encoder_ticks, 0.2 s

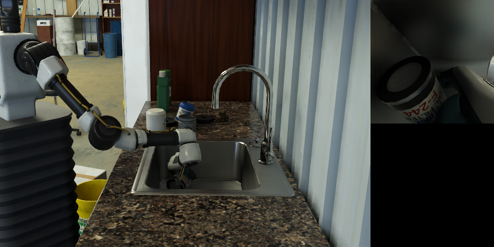R joints 16 41 62 95 -78 -149, 468 -412 799, 69 18 -71, -27 96 -1, 82, tips 15 -1 125, 22 86 128, 4 106 125, -13 107 122, -28 105 102. Torso joints 397. Camera -609 -1542 1485, 66 69 -29, 72 -69 0
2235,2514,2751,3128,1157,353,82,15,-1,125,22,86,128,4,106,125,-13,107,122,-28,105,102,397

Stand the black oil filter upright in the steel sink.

2250,2515,2767,3120,1145,377,67,15,8,126,22,77,128,4,106,125,-13,107,122,-28,105,102,397
